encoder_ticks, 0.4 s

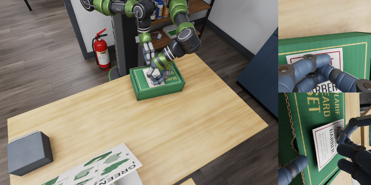R joints -36 -9 115 -7 -95 37, 466 -38 948, 79 -2 -61, 61 -2 79, 39, tips 0 -31 143, 12 25 146, -12 25 146. L joints -17 21 76 52 -85 94, 570 -47 926, 7 -23 -97, -20 -96 22, 0, tips 0 -1 140, 12 0 143, -12 3 143. Torso joints 723. Base. Camera 1004 -257 1517, -54 17 -82, 28 96 1
1634,1940,3351,1963,962,2466,39,0,-31,143,12,25,146,-12,25,146,1858,2282,2908,2636,1082,3115,0,0,-1,140,12,0,143,-12,3,143,723,0,0,2048

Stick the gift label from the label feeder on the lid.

1601,1911,3388,1958,949,2496,37,0,-28,145,12,25,146,-12,25,146,1860,2280,2893,2633,1088,3104,0,0,-23,126,12,16,133,-12,20,133,722,0,0,2048
